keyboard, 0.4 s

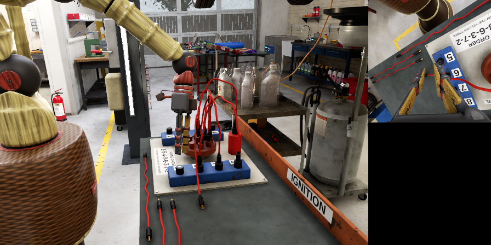R -28 392 840, -9 95 -29, 26 30 92, 26. Base. Camera 548, -1 34 94, 100 4 0

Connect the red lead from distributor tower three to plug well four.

> d21 f15 s51 i10 e32 l5
